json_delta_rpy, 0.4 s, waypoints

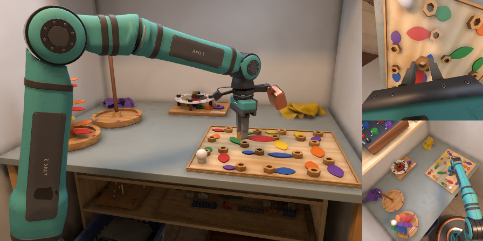R 499 -499 96, 0 0 -100, 92 39 0, 32. Base. Camera -456 -512 456, 93 22 -31, 21 -98 -4

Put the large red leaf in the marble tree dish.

{"arm": {"position": {"x": 77.3, "y": 125.2, "z": 82.8}, "rotation": {"roll": 0.0, "pitch": -0.2, "yaw": 0.9}, "grip": 0.27}, "base": {"forward": -0.1, "left": -0.1, "turn_left": 0.0}}
